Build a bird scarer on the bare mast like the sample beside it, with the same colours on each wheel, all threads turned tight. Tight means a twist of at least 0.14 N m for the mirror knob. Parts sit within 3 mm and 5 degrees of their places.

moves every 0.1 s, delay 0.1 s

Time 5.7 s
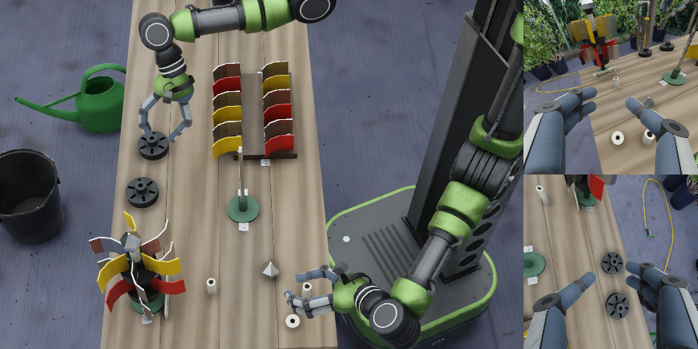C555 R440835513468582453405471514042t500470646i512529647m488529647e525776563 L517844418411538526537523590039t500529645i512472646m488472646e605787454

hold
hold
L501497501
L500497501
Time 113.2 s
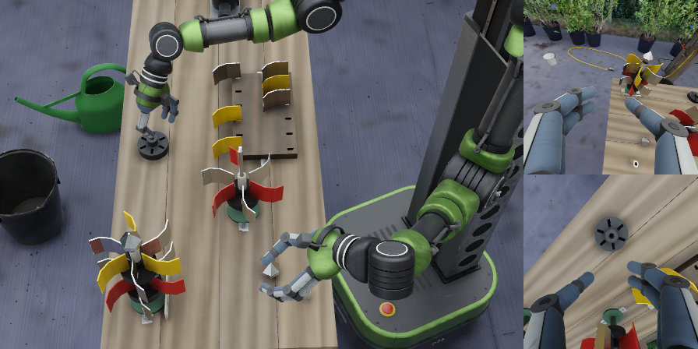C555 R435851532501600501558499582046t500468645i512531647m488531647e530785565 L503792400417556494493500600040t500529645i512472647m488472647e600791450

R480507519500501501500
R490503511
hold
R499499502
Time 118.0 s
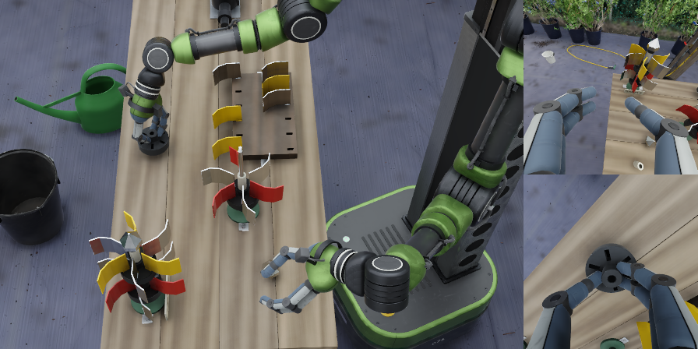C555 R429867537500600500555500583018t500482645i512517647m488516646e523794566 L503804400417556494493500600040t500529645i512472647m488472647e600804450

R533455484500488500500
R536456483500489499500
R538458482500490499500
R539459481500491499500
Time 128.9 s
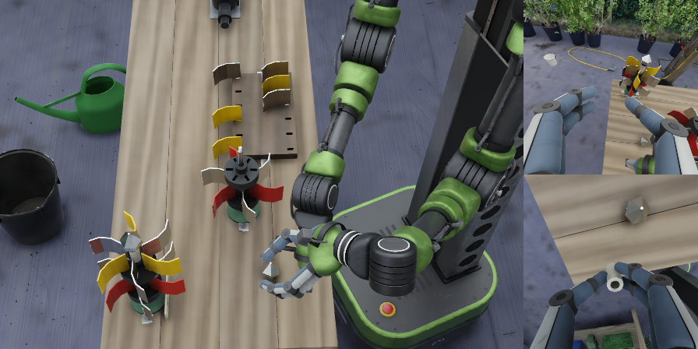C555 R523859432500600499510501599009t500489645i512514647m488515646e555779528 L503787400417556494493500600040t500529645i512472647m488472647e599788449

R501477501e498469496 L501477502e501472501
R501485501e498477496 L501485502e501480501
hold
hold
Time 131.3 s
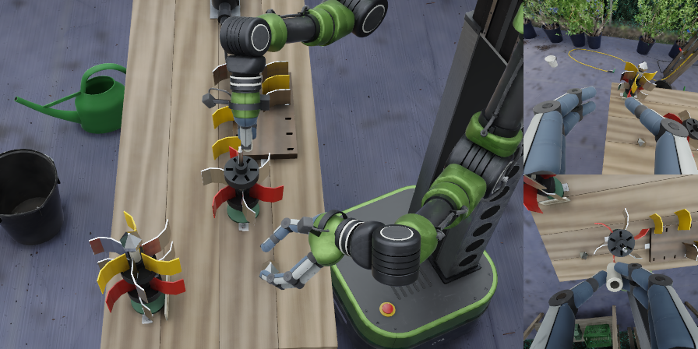C555 R490802485500600500501500600009t500488645i512513647m488515646e551779556 L503779400417556494493500600040t500529645i512472647m488472647e600779450

R493488514
hold
hold
hold
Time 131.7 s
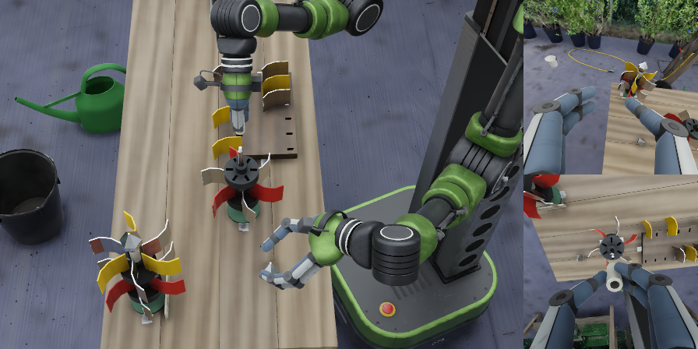C555 R487797490500600500500500600009t500488645i512513647m488515646e549779556 L503779400417556494493500600040t500529645i512472647m488472647e600779450

R500499501
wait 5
R501500502
hold
hold
R501503501
R500508501
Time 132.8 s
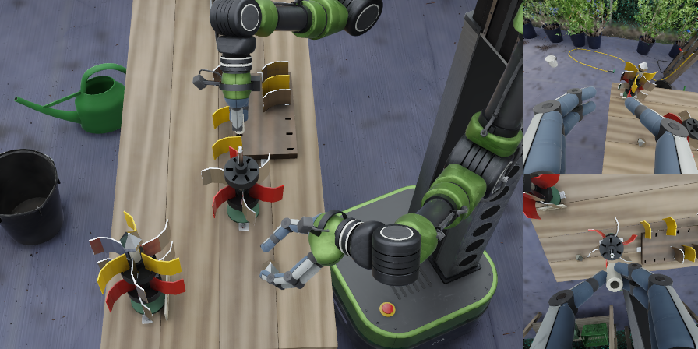C555 R487797491500600500500500600009t500488645i512513647m488515646e549779556 L503779400417556494493500600040t500529645i512472647m488472647e600779450

R501516501501499500500
R501523501502499501500
R501528501503500501500
R501528501
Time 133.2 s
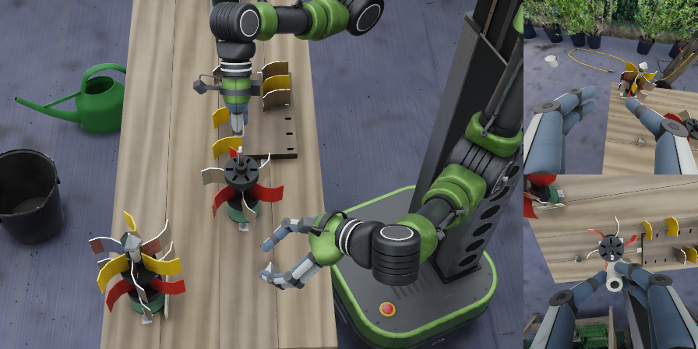C555 R487802490500600501500499600009t500488645i512513647m488515646e550779557 L503779400417556494493500600040t500529645i512472647m488472647e600779450

R501525501
R501521501
R501517501500500501500
R501515501
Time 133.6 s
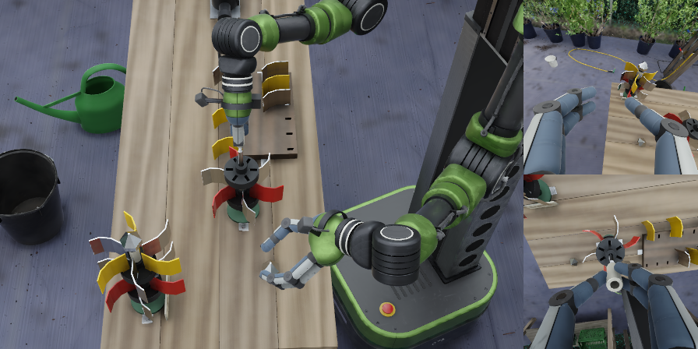C555 R487810490499600503500497600009t500488645i512513647m488515646e552780558 L503779400417556494493500600040t500529645i512472647m488472647e600779450

R500516501
R500519501
R501525502
R501529502
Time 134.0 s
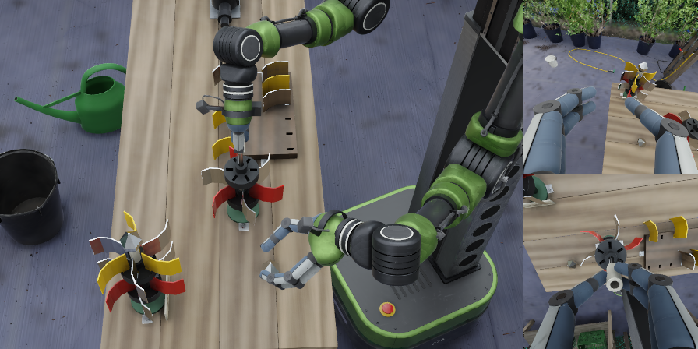C555 R487816490499600504500496600009t500488645i512513647m488515646e553780559 L503779400417556494493500600040t500529645i512472647m488472647e600779450

R501528502
R501524501
R501517501
R501511501
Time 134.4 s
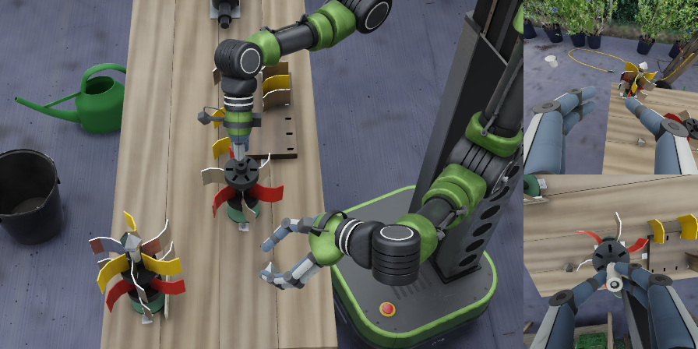C555 R487824490499600504500497600009t500488645i512513647m488515646e555781560 L503779400417556494493500600040t500529645i512472647m488472647e600779450

hold
hold
hold
hold
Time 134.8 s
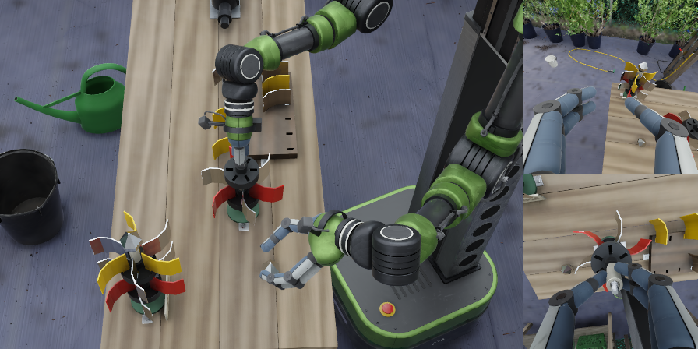C555 R487828490499600503500497600009t500488645i512513647m488515646e555781560 L503779400417556494493500600040t500529645i512472647m488472647e600779450

R500500501t500504498i500495498m500496498
Rt500501500i500499500m500499500
R500497501t500499500i500502500m500502500
R501492501t500498500i500503500m500503500
R501486501t500496500i500504500m500504500
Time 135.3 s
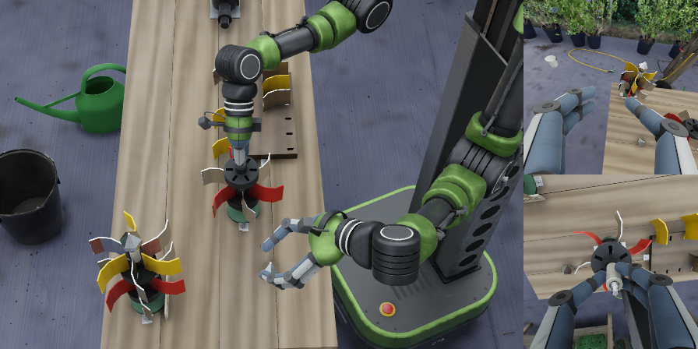C555 R487828490498600503500497600011t500487645i512514647m488516646e555781560 L503779400417556494493500600040t500529645i512472647m488472647e600779450

R501479501t500493500i500505500m500506500
R500473503m500504500
R500468506i500502500m500501500
R498469514501499499500t500498500
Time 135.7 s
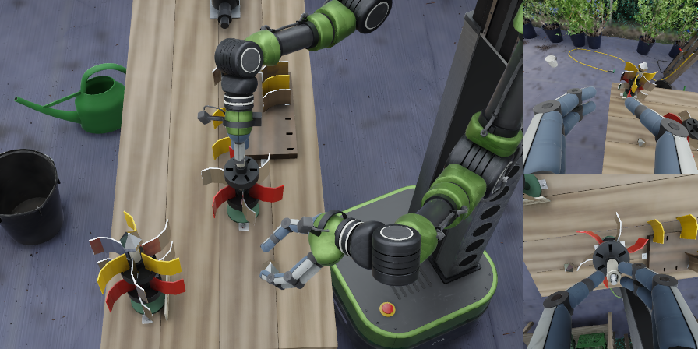C555 R487822490498600503500497600022t500481645i512519647m488521646e554781560 L503779400417556494493500600040t500529645i512472647m488472647e600779450

R496474523502499498500
R494486534502499497500
R493499542502499497500
R494514545502499497500
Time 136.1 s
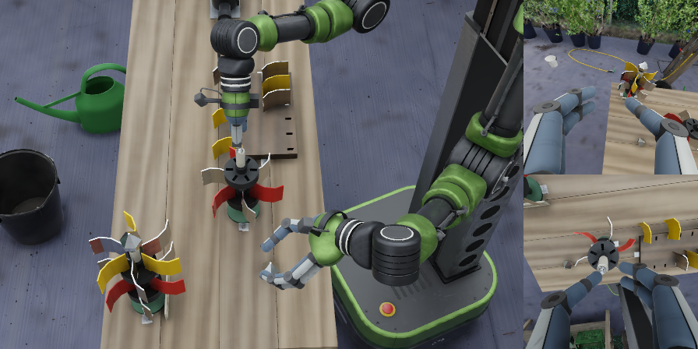C555 R486814496500600504499496600024t500479645i512520647m488520646e553780560 L503779400417556494493500600040t500529645i512472647m488472647e600779450

R494525545503499498500
R495535542503499498500
R495541540503499498500
R496546537502499498500
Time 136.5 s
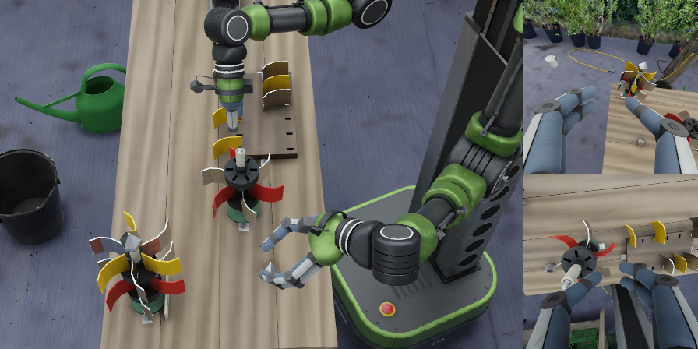C555 R483820511503600507498493600024t500479645i512520647m488520646e556782565 L503779400417556494493500600040t500529645i512472647m488472647e600779450

R496548535502499499500
R496550532502499499500
R497550529502499499500
R497549526
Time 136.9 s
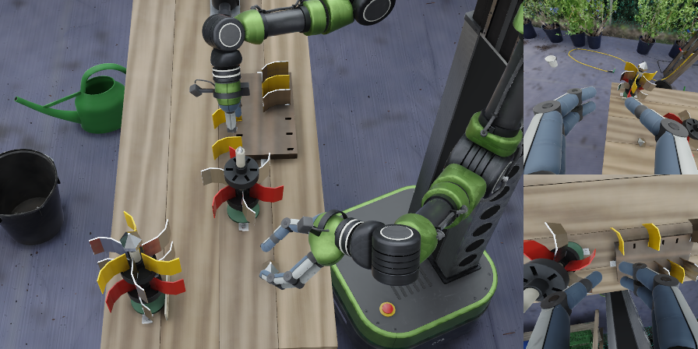C555 R482836522505599509497491600024t500479646i512520647m488520646e558782568 L503779400417556494493500600040t500529645i512472647m488472647e600779450

R498547523501499499500
R498541519
R499534515
R499524510501500500500
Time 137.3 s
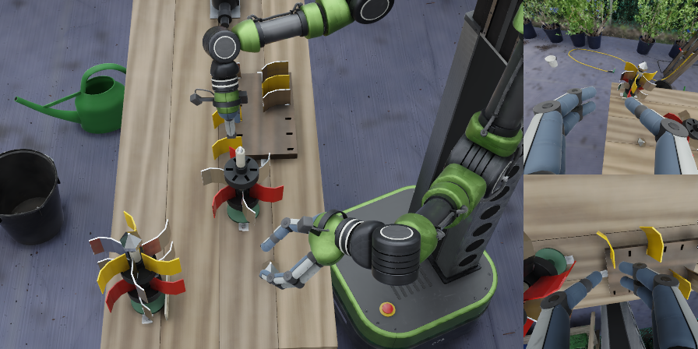C555 R481852530506599511496490599024t500479645i512520647m488520646e557782569 L503779400417556494493500600040t500529645i512472647m488472647e600779450

R500516507
hold
hold
R501501501
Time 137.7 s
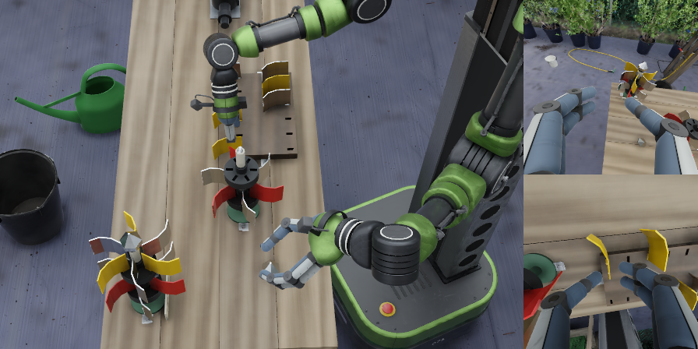C555 R480858532507599512495489599024t500479645i512520647m488520646e556782569 L503779400417556494493500600040t500529645i512472647m488472647e600779450

hold
hold
hold
R501503500t500505500i500494500m500496501
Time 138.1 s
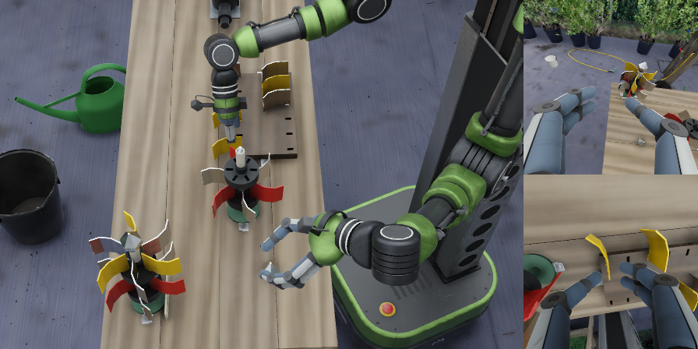C555 R480859532506599512496489599024t500479645i512520647m488520646e556782569 L503779400417556494493500600040t500529645i512472647m488472647e600779450

R501507499
R500513499t500505500i500494500m500495500
R500517499500501500500t500505500i500494500m500494500
R501517500t500505500i500494500m500494500
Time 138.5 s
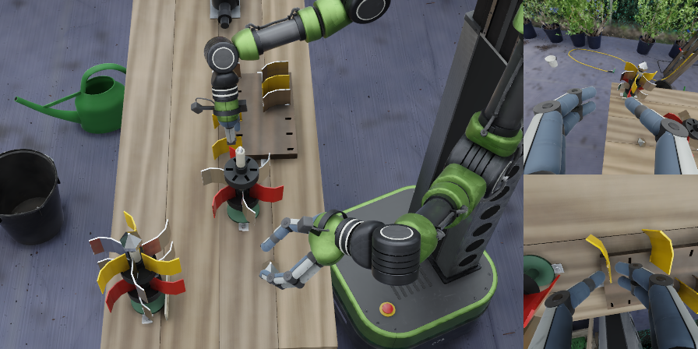C555 R480861532507599512496488599014t500484645i512514647m488516647e556782569 L503779400417556494493500600040t500529645i512472647m488472647e600779450

R501514500t500505500i500494500m500495500
R501508500t500505500i500494500m500494500
R501504500t500505500i500494500m500494500
Rt500505500m500494500
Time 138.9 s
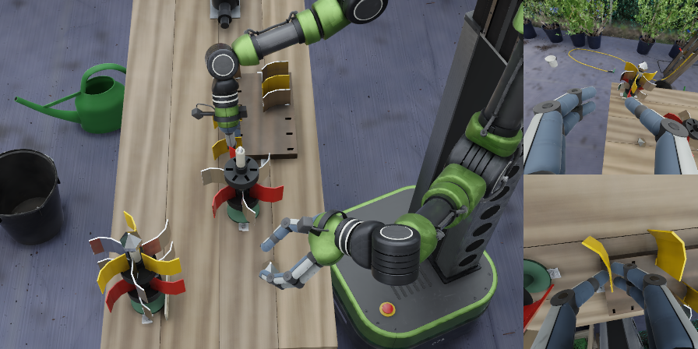C555 R480866532507599512496488599002t500490646i512508647m488510647e554782569 L503779400417556494493500600040t500529645i512472647m488472647e600779450

Rt500505498i500495498m500496498
Rt500514492i500487493m500489494
Rt500523485i500479488m500482489
Rt500525484i500477487m500480489
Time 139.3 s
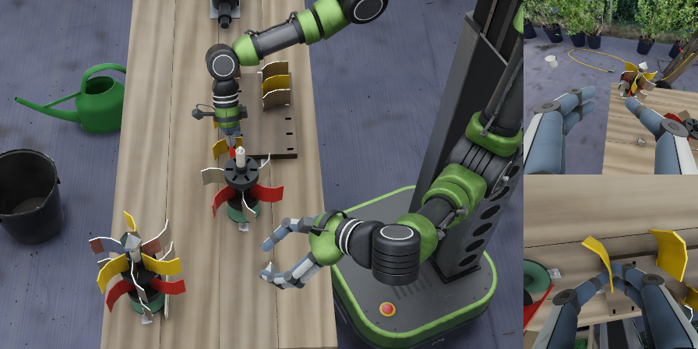C555 R480866532507599512496488599000t500492645i512506647m488507646e554782569 L503779400417556494493500600040t500529645i512472647m488472647e600779450

hold
R500499500
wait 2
R500496500
R500492500
R500485500
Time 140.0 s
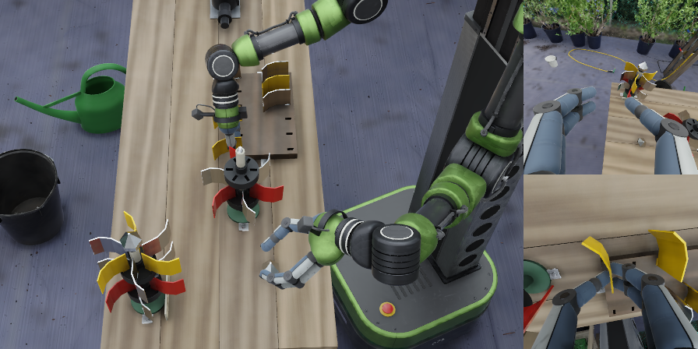C555 R480866532507599512496488599000t500493644i512506647m488507646e554782568 L503779400417556494493500600040t500529645i512472647m488472647e600779450

R501477500
R501467498
R501457496
R501450492
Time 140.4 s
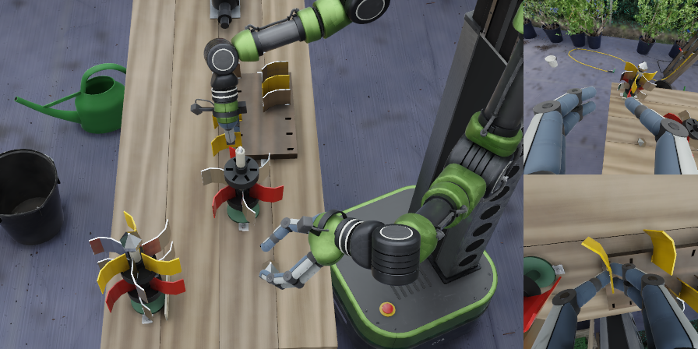C555 R480860531506599512496489599000t500493644i512506647m488507646e556782569 L503779400417556494493500600040t500529645i512472647m488472647e600779450

R501445488
R501445484500501500500
R500447479
R499450473501501500500
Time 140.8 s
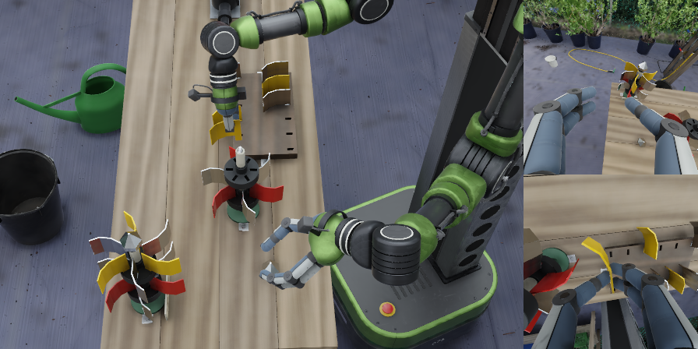C555 R480843528506599512497489599000t500493644i512506647m488507646e557782569 L503779400417556494493500600040t500529645i512472647m488472647e600779450

R498454466501501500500i500477487
R497459458
R495466451500501501500
R495476448500502501500
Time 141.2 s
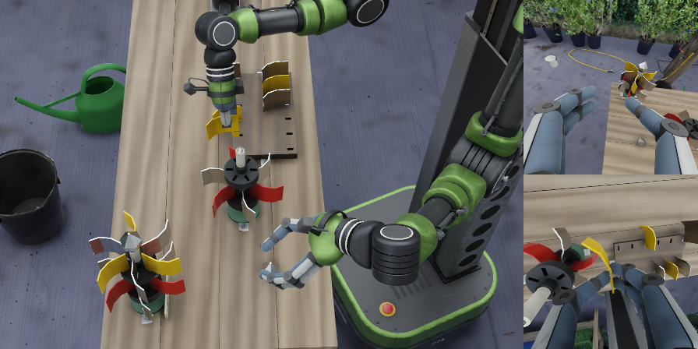C555 R479828517506599513498488599000t500493644i512506647m488507646e553781565 L503779400417556494493500600040t500529645i512472647m488472647e600779450

R495486448
R496494455
R497498464
R498501475
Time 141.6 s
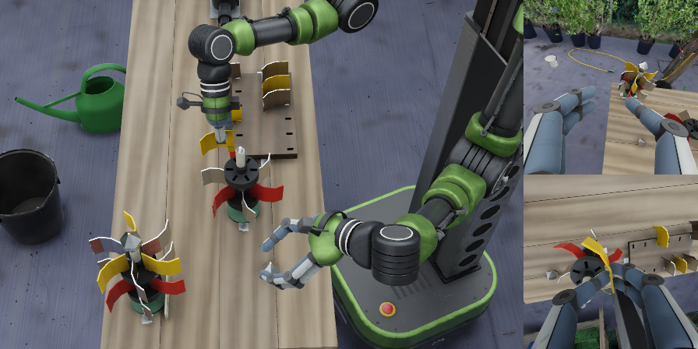C555 R477822501506599513500487599000t500493644i512506647m488507646e546778557 L503779400417556494493500600040t500529645i512472647m488472647e600779450

R499501484
R500501492500501500500
hold
hold
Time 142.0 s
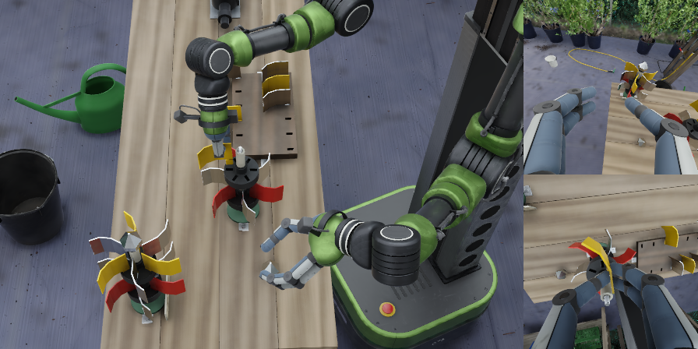C555 R477822493506599513500487599000t500493644i512506647m488507646e544776554 L503779400417556494493500600040t500529645i512472647m488472647e600779450

hold
hold
R501500500499500501500
R502500498499502502500t500523486i500476486
R502500496499503503500
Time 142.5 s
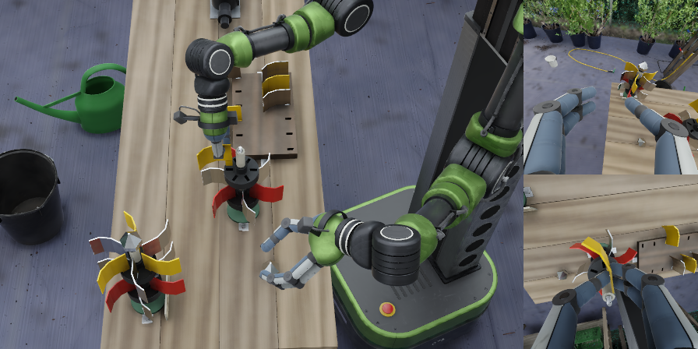C555 R477822493505599513501487599000t500493644i512506647m488507646e543776553 L503779400417556494493500600040t500529645i512472647m488472647e600779450

R503500496499503503500
R502501497
R502503499500501501500
R501504500
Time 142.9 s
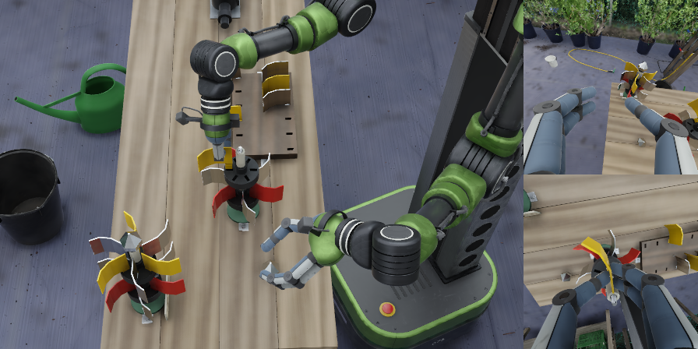C555 R477823491503599512504488599000t500493644i512506647m488507646e545777554 L503779400417556494493500600040t500529645i512472647m488472647e600779450

R501506501
R501506501
R501506502
hold
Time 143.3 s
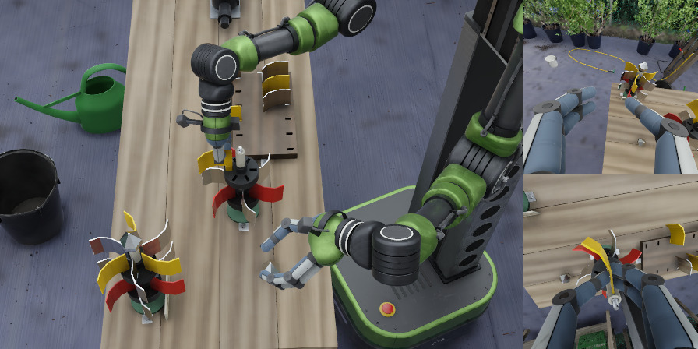C555 R477825491503599512504488599000t500493644i512506647m488507646e545777554 L503779400417556494493500600040t500529645i512472647m488472647e600779450

hold
hold
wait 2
R500504501
R501508501500499500500
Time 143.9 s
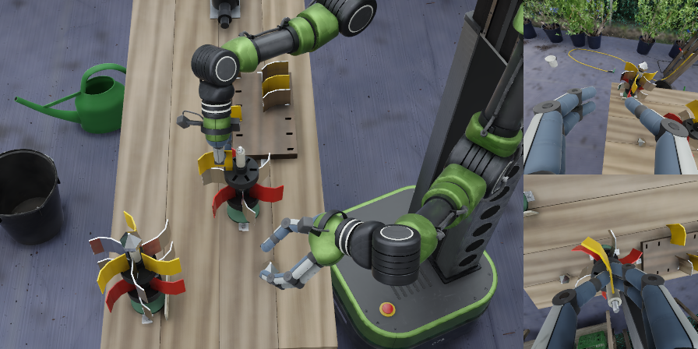C555 R477826491503599512504488599000t500493644i512506647m488507646e545777554 L503779400417556494493500600040t500529645i512472647m488472647e600779450

R501509499500494500500
R501507496500487500500
R501504493500478500500
R502501491499472500500
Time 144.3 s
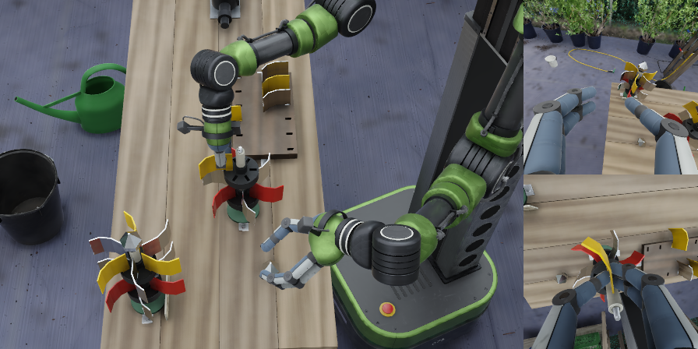C555 R477828491502599512496488599000t500493644i512506647m488507646e545777553 L503779400417556494493500600040t500529645i512472647m488472647e600779450

R503500491499468500500
R505500491499467500500
R505499492500470500500
R505499493500476500500
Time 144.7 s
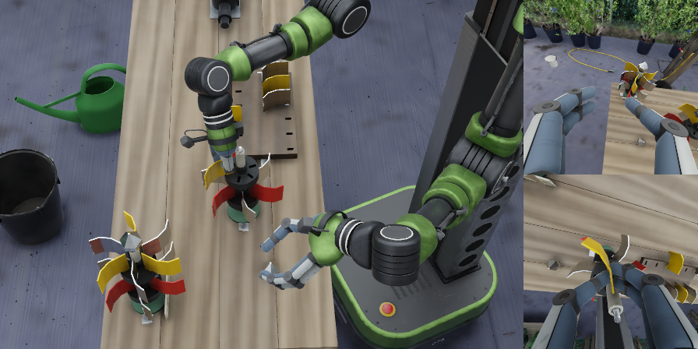C555 R478829487497599512462488592000t500493644i512506647m488507646e542775550 L503779400417556494493500600040t500529645i512472647m488472647e600779450

R504499496500484500500
hold
hold
hold
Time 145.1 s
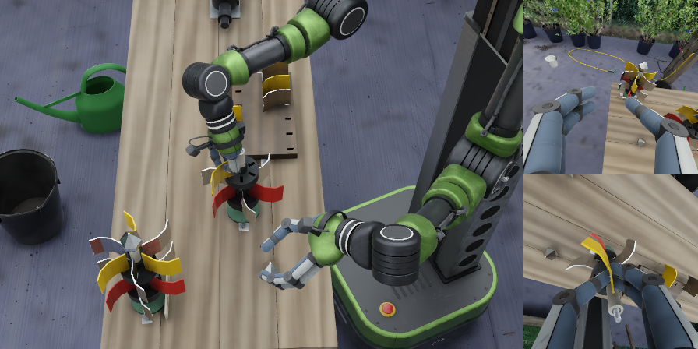C555 R479829486495599511446488584000t500493644i512506647m488507646e540773548 L503779400417556494493500600040t500529645i512472647m488472647e600779450

hold
hold
Rt500523487i500475485
R501500502
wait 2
Rt500512495i500487494m500490496
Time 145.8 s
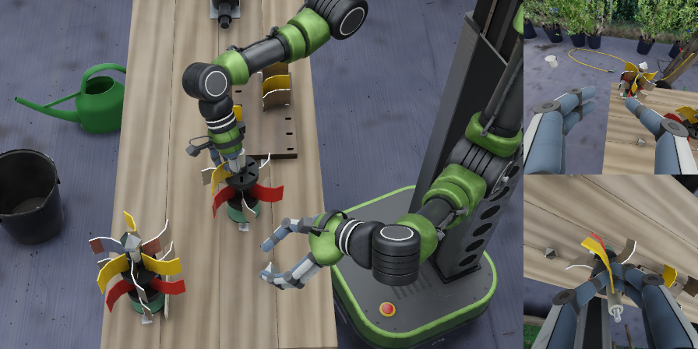C555 R479829486495599511446488583000t500493644i512506646m488507646e540773548 L503779400417556494493500600040t500529645i512472647m488472647e600779450

R500500502t500500499i500499500m500499500
R500498502t500499500i500501500m500501500
R501494502t500498500i500503500m500503500
R501487502t500497500i500504500m500504500
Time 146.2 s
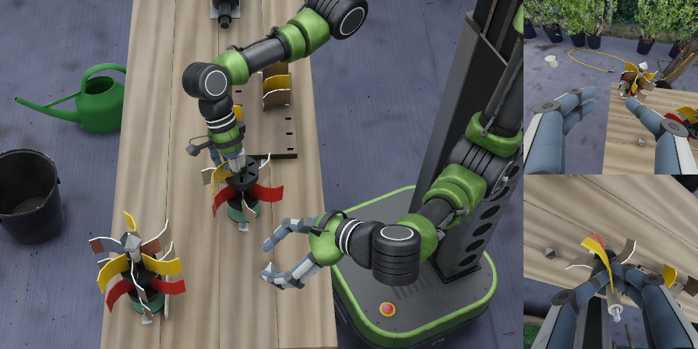C555 R479828486495599511446488583000t500491645i512507647m488508647e540773548 L503779400417556494493500600040t500529645i512472647m488472647e600779450

R500479504500501500500t500492500i500510499m500508500
R498471510500503500500t500489500i500511499m500510500
R497467519500506499500t500492501i500509500
R498470532500510499500
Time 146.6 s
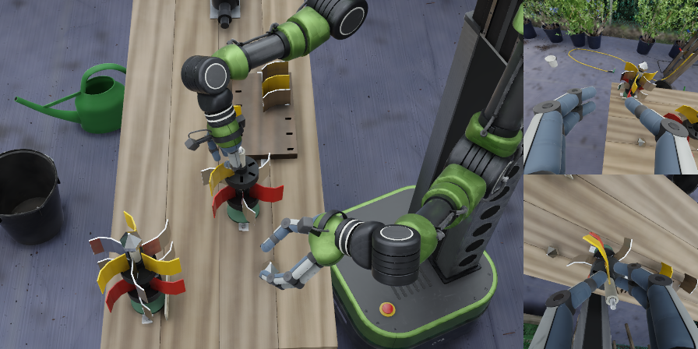C555 R479824486495599511447488584010t500486645i512513647m488513646e540774549 L503779400417556494493500600040t500529645i512472647m488472647e600779450

R500476544500513499500
R505489552500514499500t500499500
R509500556500514498500
R514512557501513498500
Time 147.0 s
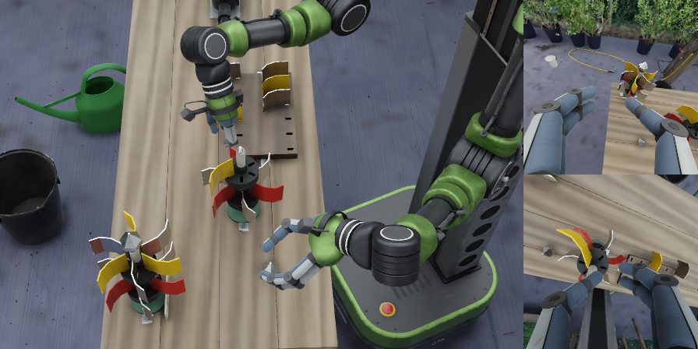C555 R478815499498599512458489590023t500480646i512519647m488519646e543776555 L503779400417556494493500600040t500529645i512472647m488472647e600779450

R517519556501511499500
R519525554501510499500
R521528553501509499500
R522530552501509499500
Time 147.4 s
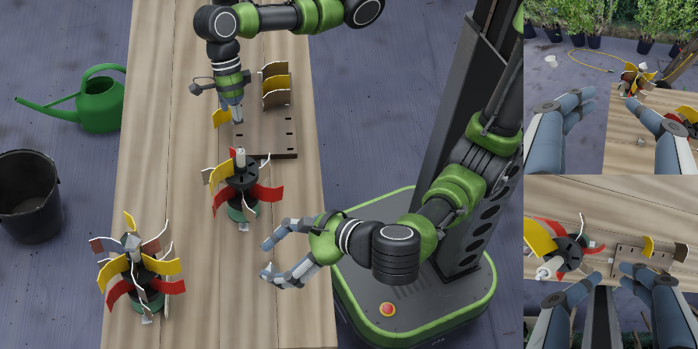C555 R483820517501599512470489595023t500479645i512520647m488520646e553781565 L503779400417556494493500600040t500529645i512472647m488472647e600779450

R524532551500508499500
R525533550500507500500
R526535551500507500500
R527535551501507500500
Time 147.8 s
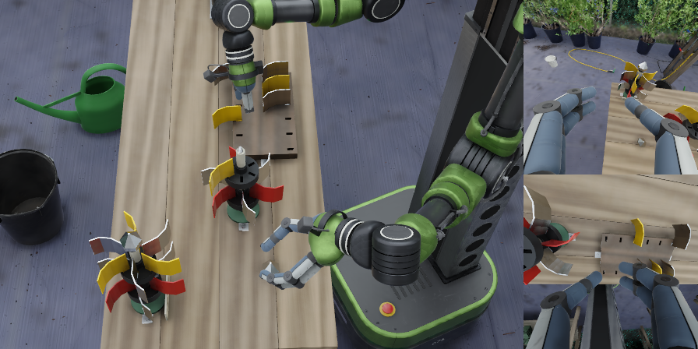C555 R490830533503599512479489597023t500479645i512520647m488520646e566783572 L503779400417556494493500600040t500529645i512472647m488472647e600779450

R527536550501507500500
R528536549501506499500
R528536549501506499500
R528535548500506499500
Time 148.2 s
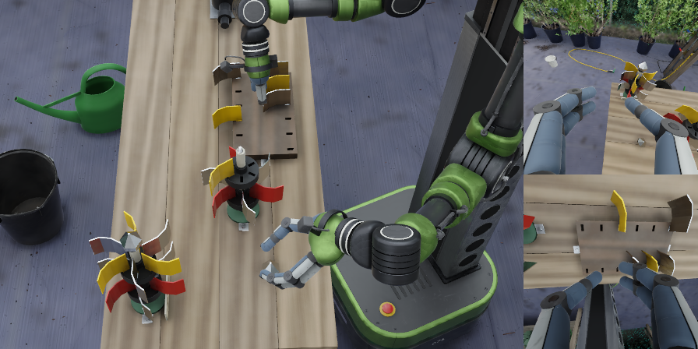C555 R498841547504599512486489598023t500479645i512520647m488520646e579784576 L503779400417556494493500600040t500529645i512472647m488472647e600779450

R527533546500505500500
R525529540500504500500
R521525534501504500500
R516518525
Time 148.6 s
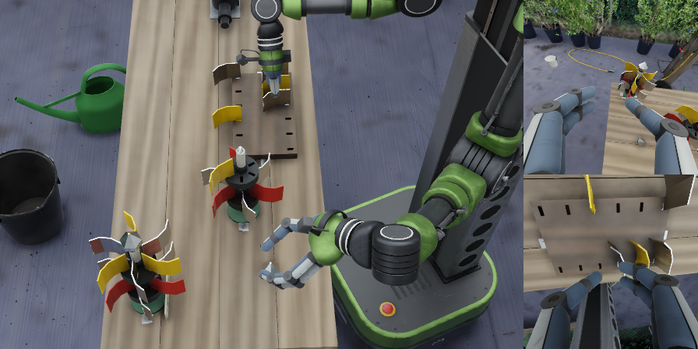C555 R507853564506599511492490599023t500479645i512520647m488520646e588783575 L503779400417556494493500600040t500529645i512472647m488472647e600779450

R510512517501502500500
R506506510
hold
R502501502
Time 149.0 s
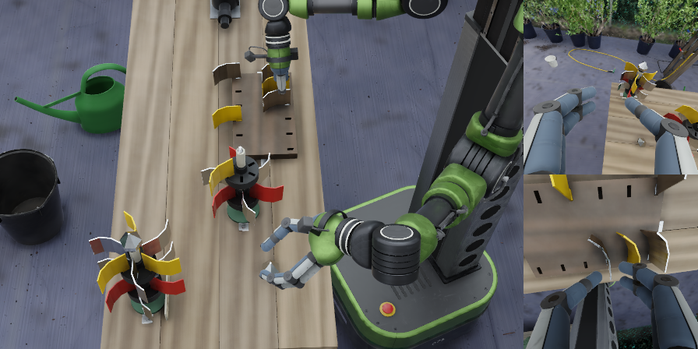C555 R511858571507599511495489599023t500479645i512520647m488520646e591782573 L503779400417556494493500600040t500529645i512472647m488472647e600779450

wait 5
R500500500
hold
hold
hold
R501503500t500504500i500495500m500496500
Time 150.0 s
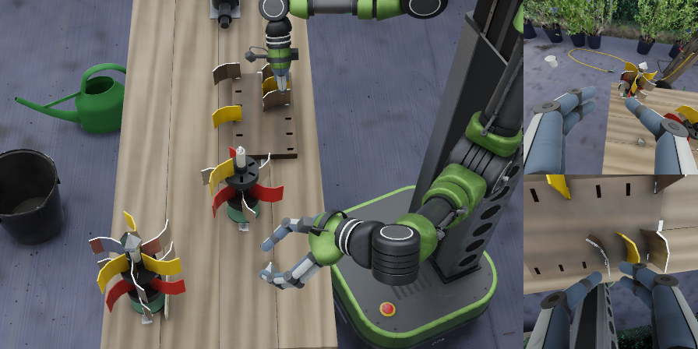C555 R512859571507599512495489599023t500479645i512520647m488520646e591782573 L503779400417556494493500600040t500529645i512472647m488472647e600779450

R501507499t500505500m500495500
R501513499500501500500i500494500
R501517499t500505500i500494500m500495500
R501518499t500505500i500494500m500495500
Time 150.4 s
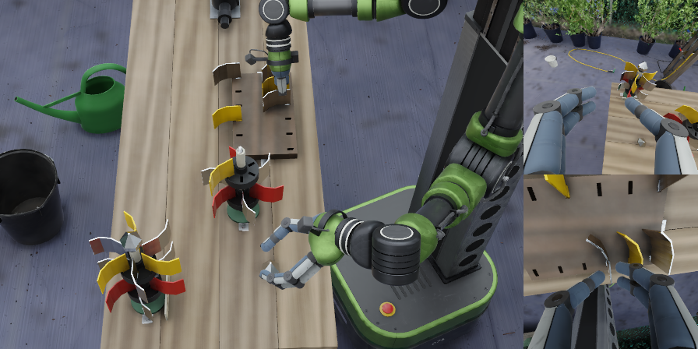C555 R512861571507599512496489599015t500483645i512515647m488516647e590782573 L503779400417556494493500600040t500529645i512472647m488472647e600779450

R501515500t500505500i500494500m500495500
Rt500505500i500494500m500495500
R501504501t500505500i500494500m500495500
Rt500505500m500495500
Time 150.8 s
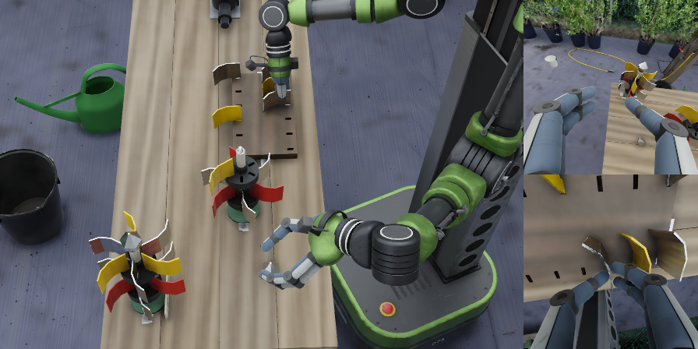C555 R512866570507599512496488599002t500490645i512508647m488510647e589782573 L503779400417556494493500600040t500529645i512472647m488472647e600779450

Rt500501500i500498499m500497500
Rt500510495i500490495m500493496
Rt500519489i500483491m500485492
R501499501t500526483i500477487m500480488
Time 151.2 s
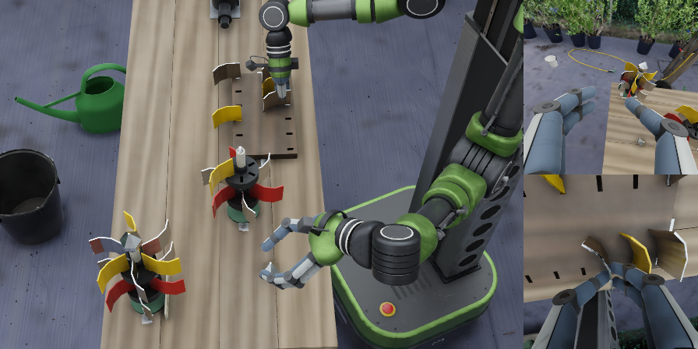C555 R512866571507599512496488599000t500492645i512506647m488507646e589782573 L503779400417556494493500600040t500529645i512472647m488472647e600779450

R500495501t500525484m500481489
R500490500t500524485m500480490
R500483500
R500475497500501500500
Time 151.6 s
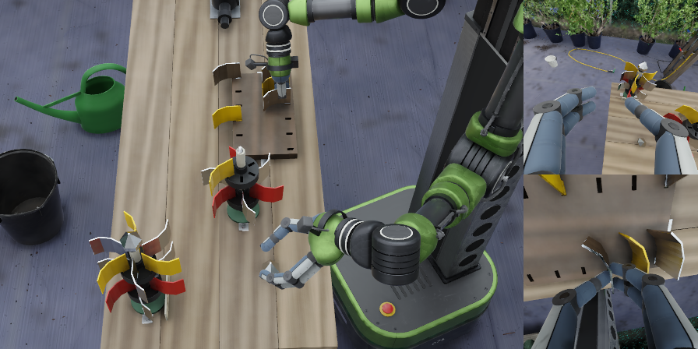C555 R512865571507599512496488599000t500493644i512506647m488507646e589782573 L503779400417556494493500600040t500529645i512472647m488472647e600779450

R498467493500503500500
R494461485500505501500
R489458476500507500500
R485458468500509500500
